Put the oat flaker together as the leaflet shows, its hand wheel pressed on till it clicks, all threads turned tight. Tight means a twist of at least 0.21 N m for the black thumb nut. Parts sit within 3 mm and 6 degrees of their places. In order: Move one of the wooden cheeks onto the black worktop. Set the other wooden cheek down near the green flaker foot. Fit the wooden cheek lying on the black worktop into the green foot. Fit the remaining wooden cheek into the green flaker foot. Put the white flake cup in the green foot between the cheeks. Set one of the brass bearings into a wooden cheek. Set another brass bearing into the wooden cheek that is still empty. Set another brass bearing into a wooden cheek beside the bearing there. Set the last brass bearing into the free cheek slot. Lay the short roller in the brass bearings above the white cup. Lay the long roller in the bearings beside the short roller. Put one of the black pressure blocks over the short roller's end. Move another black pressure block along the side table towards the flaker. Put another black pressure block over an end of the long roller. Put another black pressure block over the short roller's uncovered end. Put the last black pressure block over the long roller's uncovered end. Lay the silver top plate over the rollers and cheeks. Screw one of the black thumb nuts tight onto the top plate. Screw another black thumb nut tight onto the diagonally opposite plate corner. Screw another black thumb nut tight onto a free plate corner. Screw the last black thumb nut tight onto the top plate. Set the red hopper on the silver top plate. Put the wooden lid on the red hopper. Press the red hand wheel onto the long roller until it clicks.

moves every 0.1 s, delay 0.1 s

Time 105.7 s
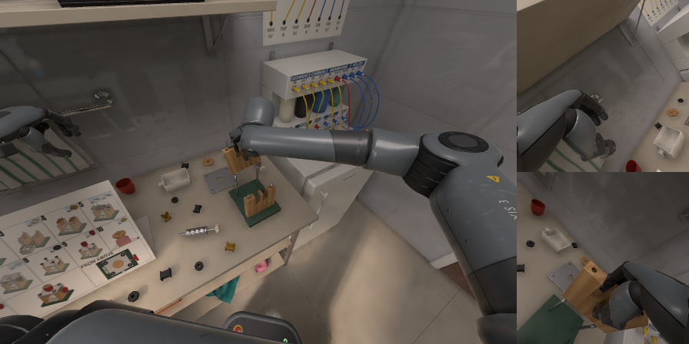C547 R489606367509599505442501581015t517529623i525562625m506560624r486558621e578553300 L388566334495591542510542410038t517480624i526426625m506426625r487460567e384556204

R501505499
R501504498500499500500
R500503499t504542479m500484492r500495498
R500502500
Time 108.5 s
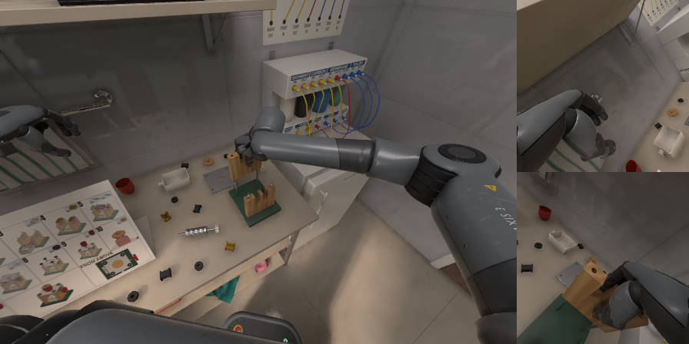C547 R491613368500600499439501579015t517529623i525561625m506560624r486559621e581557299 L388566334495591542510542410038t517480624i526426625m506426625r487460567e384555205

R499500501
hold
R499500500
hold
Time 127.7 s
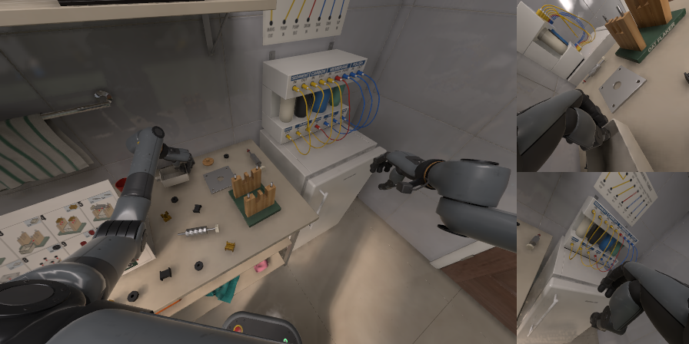C547 R593601338501597526500474597038t517519623i526574625m506574624r485574621e629533224 L422644389495599513412501453000t516460623i524448625m506447623r486458556e423604289

L516460505
L530466509499499501500
L542477512498499502500
L548483514498499502500
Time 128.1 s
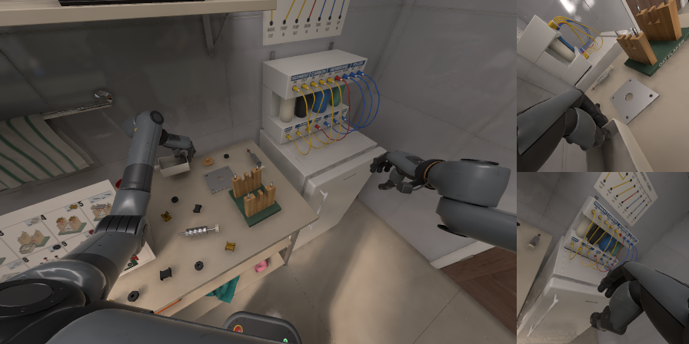C547 R593601338501597526500474597038t517519623i526574625m506574624r485574621e630533224 L431630391494599512412500453000t516460623i524448625m506447623r486458556e427602294

L548485513498499502500
L549485508498498501500
L548485503
L548486496499499501500i498527486m500517490r500499500
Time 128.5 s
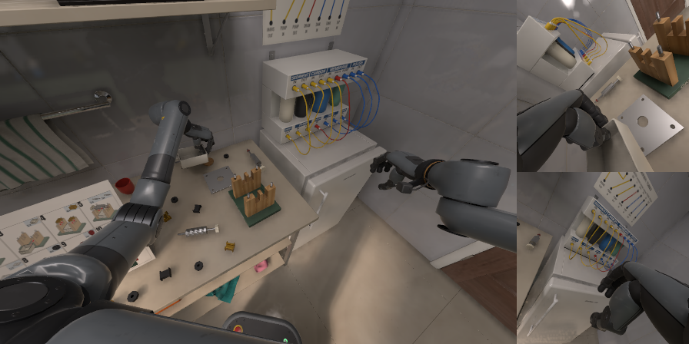C547 R593602338501597526500474597038t517519623i526574625m506574624r485574621e629533224 L452623396491599508413496451000t516460623i524448625m506447623r486458556e435600298

L548487489499499501500
L547488482499499501500e522510495
L545489476499499501500
L543489472498499501500
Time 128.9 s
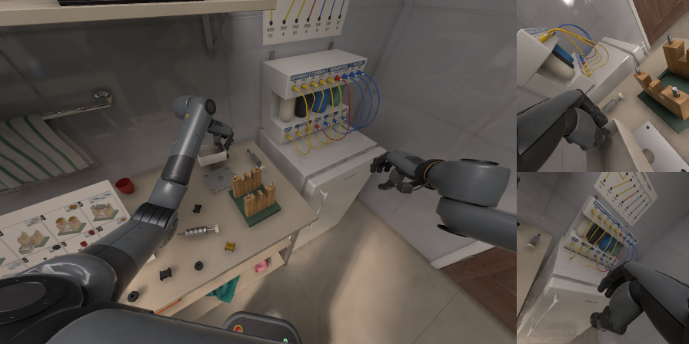C547 R593602338501597526500474597038t517519623i526574625m506574624r485574621e629533224 L472618390489599507414494450000t516460623i524448625m506447623r486457556e444604297

L541489470
L540490470499499501500e505508492
L540490470498499501500e501505494
L539491469e498502497
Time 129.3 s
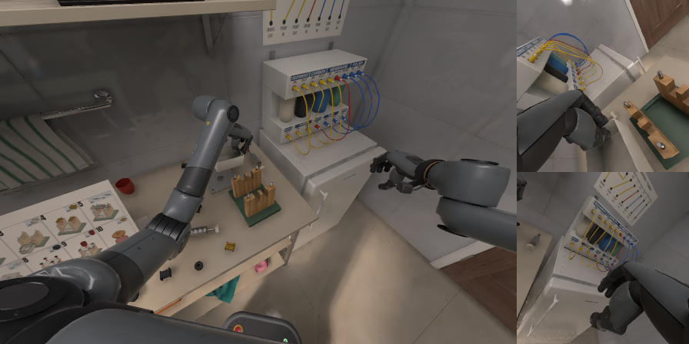C547 R593602338501597526500474597038t517519623i526574625m506574624r485574621e629533224 L490613378487599505415492449000t516460623i524448625m506447623r486457556e448607293

L539491470498500500500e502502498
L536496472498499501500e500501500
L531501476e500501499
L518507486e500502497
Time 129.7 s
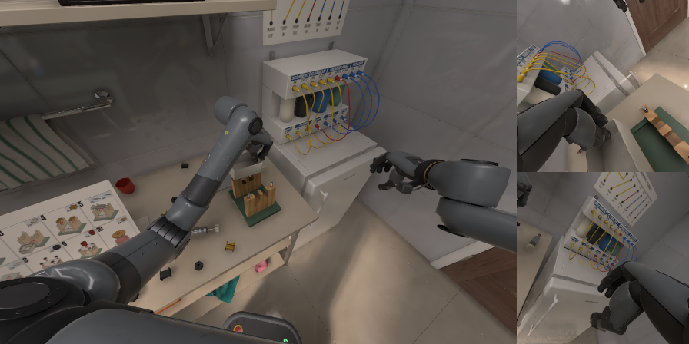C547 R593602338501597526500474597038t517519623i526574625m506574624r485574621e629533224 L508611364486599503415489448000t516460623i524448625m506447623r486457556e447608292

L506510496
L500507500t509460476m500516491
hold
hold
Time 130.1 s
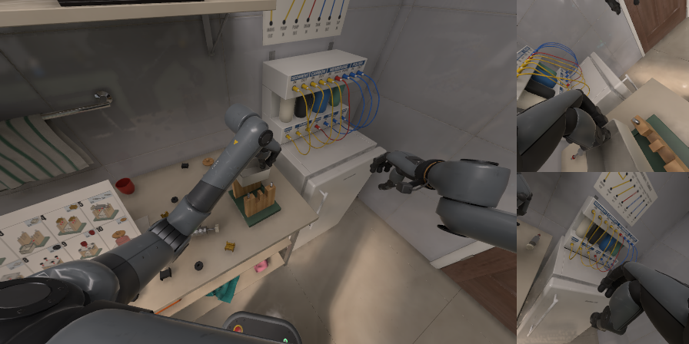C547 R593602338501597526500474597038t517519623i526574625m506574624r485574621e629533224 L509614363486599502415489448000t516460623i524448625m506447623r486457556e448609291

hold
hold
hold
L503512500499499502500
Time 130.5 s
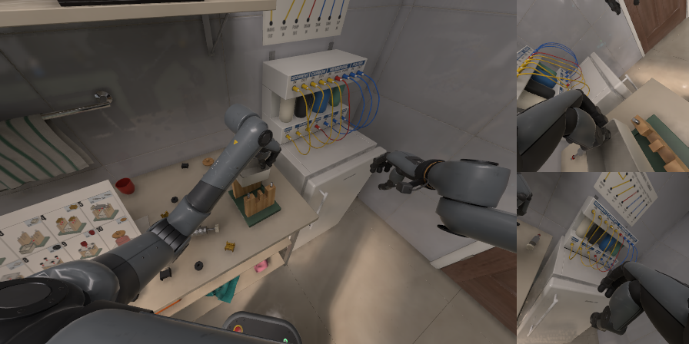C547 R593602338501597526500474597038t517519623i526574625m506574624r485574621e629533224 L509614363486599502415490448000t517460623i524448625m506447624r486457556e447609291

L506522499498498504500
L505517499
hold
hold
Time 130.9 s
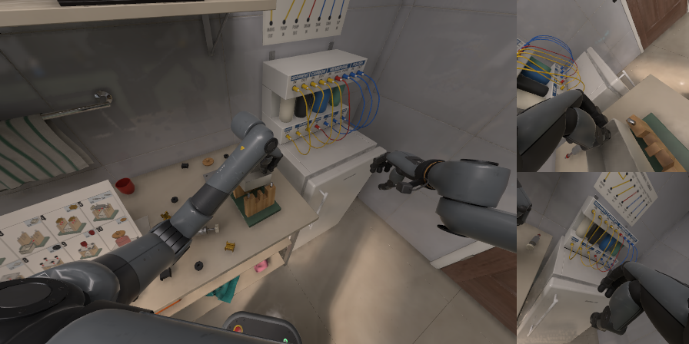C547 R593602338501597526500474597038t517519623i526574625m506574624r485574621e629533224 L511620363483599500417486446000t517460623i524448625m506447624r486457556e448610290

hold
hold
hold
L500501500500500501500i498528485
L500503500
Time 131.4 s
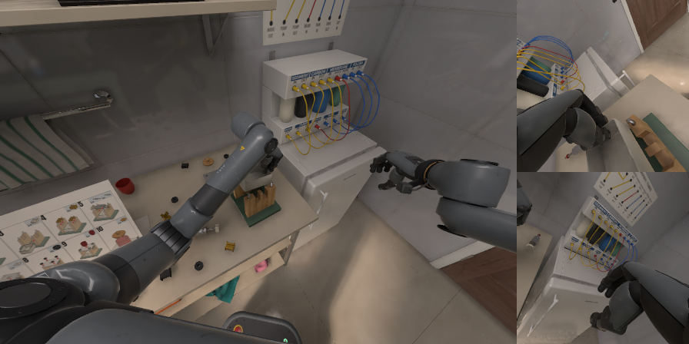C547 R593602338501597526500474597038t517519623i526574625m506574624r485574621e629533224 L511620363483599500417486447000t517460623i524448625m506447624r486457556e448610290

L500504500
L500504500
L500503500
L500503500
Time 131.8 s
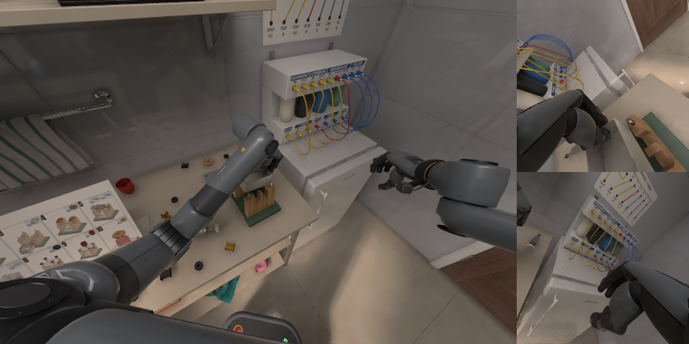C547 R593602338501597526500474597038t517519623i526574625m506574624r485574621e629533224 L511622363482598500417485446000t517460623i524448625m506447624r486457556e448610290

hold
L500501499
hold
hold
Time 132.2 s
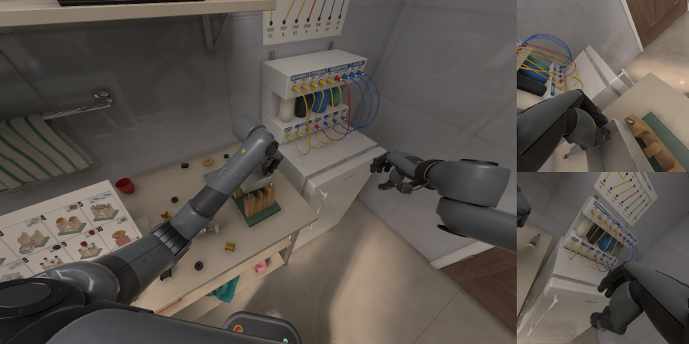C547 R593602338501597526500474597038t517519623i526574625m506574624r485574621e629533224 L511622363482598500417485446000t517460623i524448625m506447624r486457556e448610290

L500505500
L500512500
L499521499501500498500
L499528498502500496500
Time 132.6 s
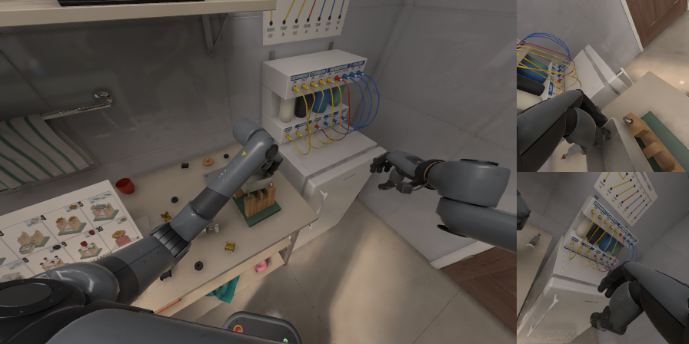C547 R593602338501597526500474597038t517519623i526574625m506574624r485574621e629533224 L511627363483599501417486446000t516460623i524448625m506447624r486457556e447612288

L498532498504500494500
L497533497505500493500
L497532497505500493500
L498528498504500494500
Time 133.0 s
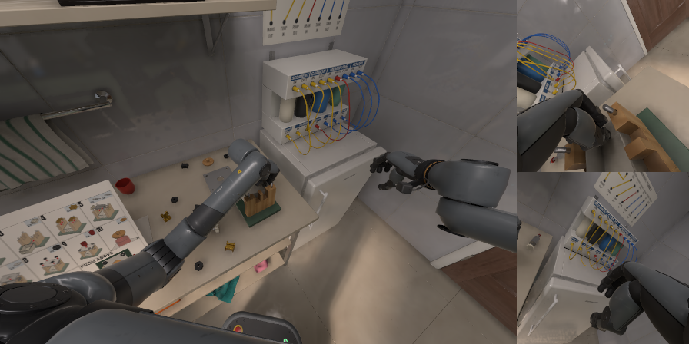C547 R593602338501597526500474597038t517519623i526574625m506574624r485574621e629533224 L511641362493599507416498446000t516460623i524448625m506447624r486457556e443618278

L500520499
L501512500
L501505500
hold
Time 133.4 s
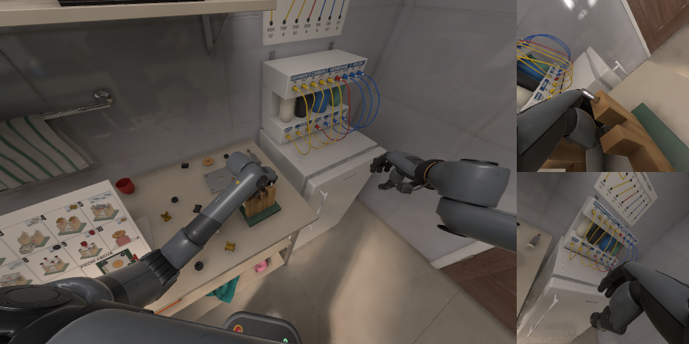C547 R593602338501597526500474597038t517519623i526574625m506574624r485574621e629533224 L511648362495600509416501446000t516460623i524448625m506447624r486457556e442619275

hold
hold
hold
L501501500
L502503500
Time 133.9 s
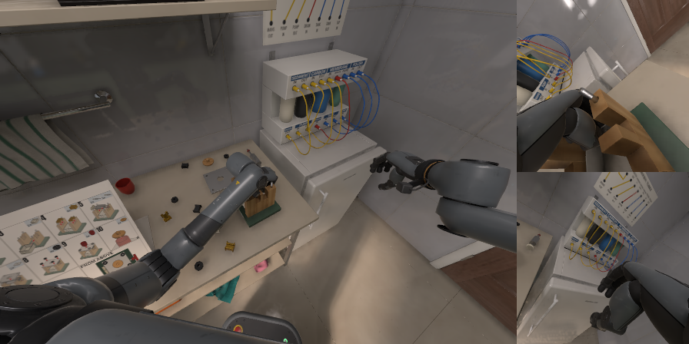C547 R593602338501597526500474597038t517519623i526574625m506574624r485574621e629533224 L511648362495600509416501446000t516460623i524448625m506447624r486457556e442619275

hold
hold
L500500500500500499500t510461476i498529484m500516491
hold
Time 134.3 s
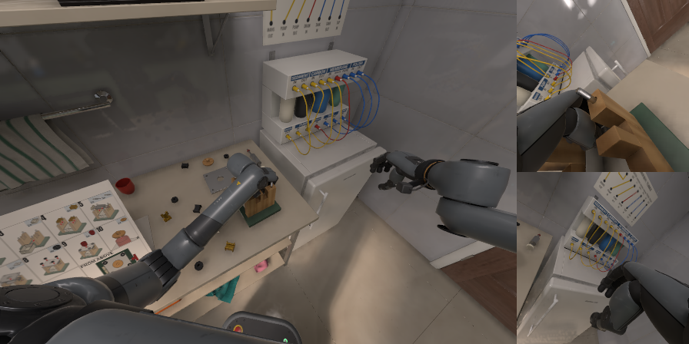C547 R593602338501597526500474597038t517519623i526574625m506574624r485574621e629533224 L511648362495600509416501446000t516460623i524448625m506447624r486457556e442619275

hold
Lt504478491i499515494m500508496
Lt499500500i500501500m500501500
Lt500501500i500499500m500499500
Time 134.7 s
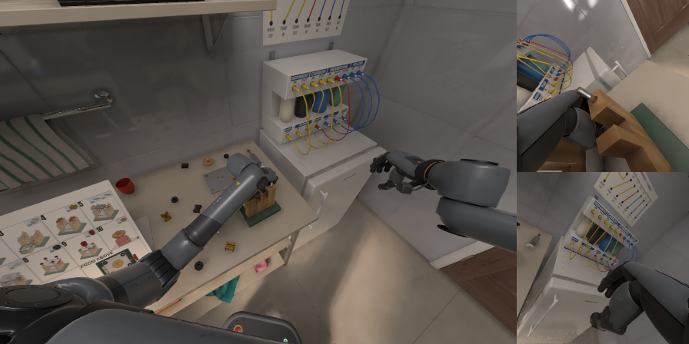C547 R593602338501597526500474597038t517519623i526574625m506574624r485574621e629533224 L511648362496600509416502446000t517461623i524448626m506447624r486457556e442619275

Lt500501500i500498500m500498500
Lt500500499i500497500m500497500
Lt500501500m500497500
Lt500507499i501490499m500492500r500502504
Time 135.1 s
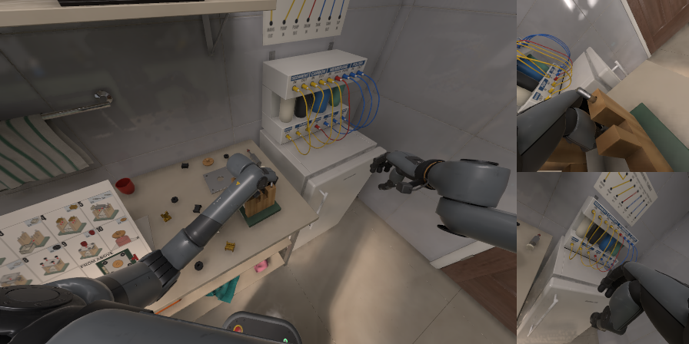C547 R593602338501597526500474597038t517519623i526574625m506574624r485574621e629533224 L511649362496600509416502446003t516464623i524445626m506444624r486457556e442619275

Lt501508499i501492499m500494500r500503506
Lt501505500r500503507
Lt500501501i500498500r500501506
Lt500499501r500500504
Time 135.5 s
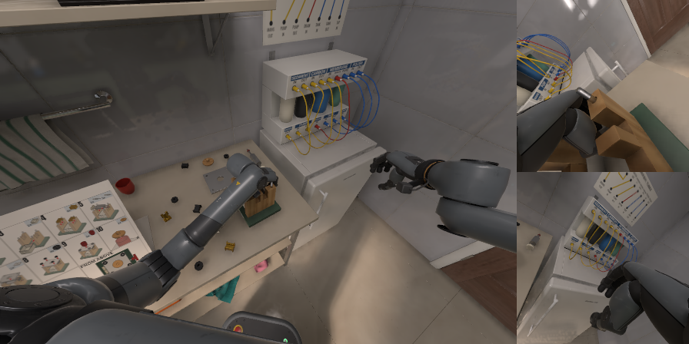C547 R593602338501597526500474597038t517519623i526574625m506574624r485574621e629533224 L511649362496600509416502446017t517471623i525437625m506438624r487460563e442619275

hold
Lt500499500i500501500r500500502
Lr500500501
hold
Lt500495500i499505500m500504501
hold
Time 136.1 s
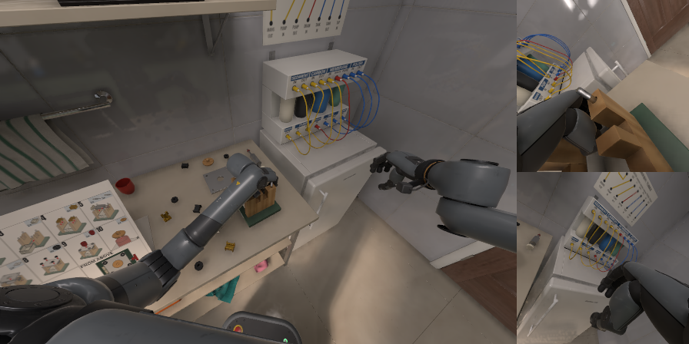C547 R593602338501597526500474597038t517519623i526574625m506574624r485574621e629533224 L511649362496600509416502446013t517468624i525438625m506439624r487460567e442619275

Lt500495500i499506500m500505500
Lt500495500i499506500m500506500
Lt500495500i499506500m500506500
Lt500500499m500505500
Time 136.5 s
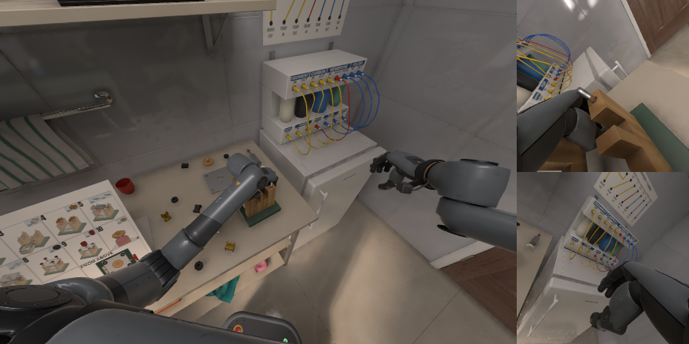C547 R593602338501597526500474597038t517519623i526574625m506574624r485574621e629533224 L511649362496600509416502446002t517463624i524445625m506445625r487460567e442619275

Lt500494498i500503498m500501498
Lt501487495i500506497m500504496r500500497
Lt502479492i499508496m500507495
Lr500500497
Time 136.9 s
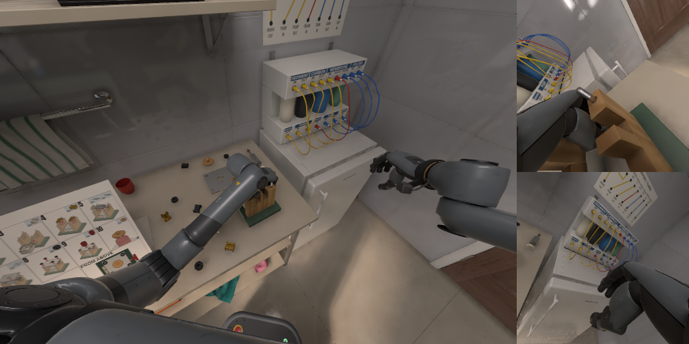C547 R593602338501597526500474597038t517519623i526574625m506574624r485574621e629533224 L511649362496600509416501446000t517462623i524447624m506446624r487460565e442619275

Lt503482493i499509496r500500497
L500500501r500500497
L499500502r500500497
Lr500500497
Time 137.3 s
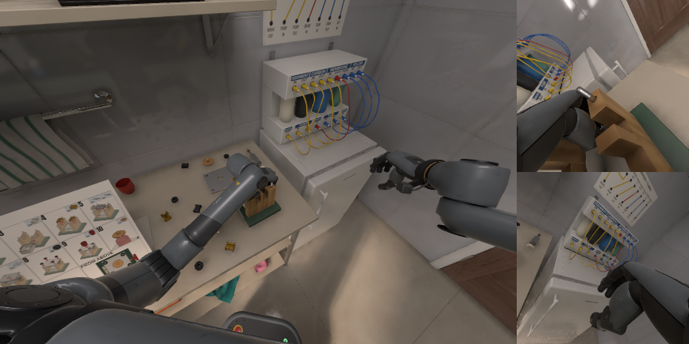C547 R593602338501597526500474597038t517519623i526574625m506574624r485574621e629533224 L511649362496600509416502446000t517461623i524447624m506447624r487460561e442619275

hold
Lr500499498
hold
hold
Lt501491497i500504498m500504498
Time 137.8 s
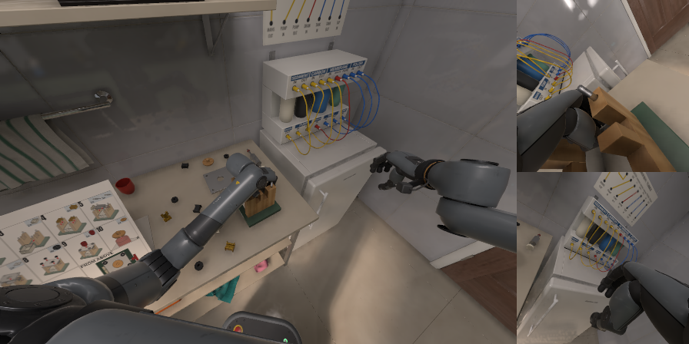C547 R593602338501597526500474597038t517519623i526574625m506574624r485574621e629533224 L511649363496600509416502446000t517461623i524447624m506447624r487459558e442619275

Lt500499500i500501500m500501500r500501501
Lt500501500i500499500m500499500
Lt500501500i500498500m500498500
Lt500502500i500498500m500498500
Lt500502500i500497500m500497500
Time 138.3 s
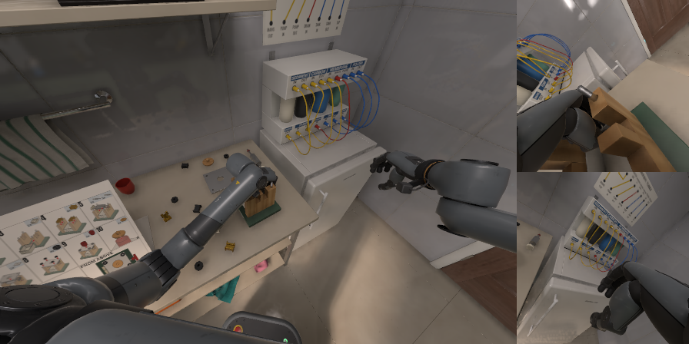C547 R593602338501597526500474597038t517519623i526574625m506574624r485574621e629533224 L511649363496600509416502446002t516464623i524445624m506445624r487460559e442619275

Lt500506500i501493500m500494500r500500503
Lt500504500r500500505
Lm500496500r500500505
Lr500500504
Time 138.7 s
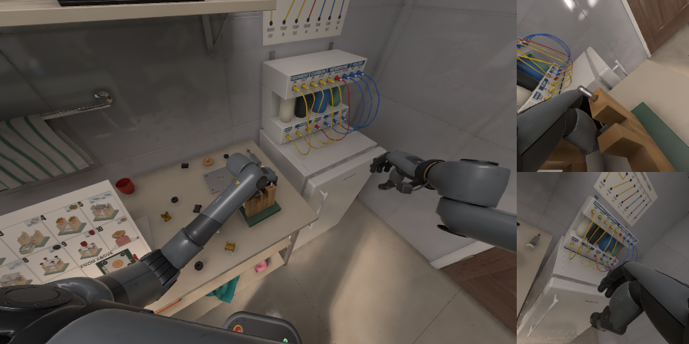C547 R593602338501597526500474597038t517519623i526574625m506574624r485574621e629533224 L511649363496600509416502446013t516468623i525439624m506439624r487460563e442619275

L500490500r500500503
L500473500
L500461501
L500458500
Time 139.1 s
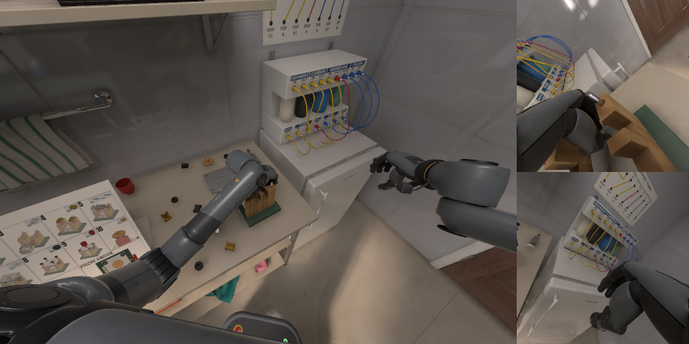C547 R593602338501597526500474597038t517519623i526574625m506574624r485574621e629533224 L511641363496600509416502446014t516469623i525438624m506438624r487460566e442618278

L500457500
L500458501
L500468500
L500484500e505497505
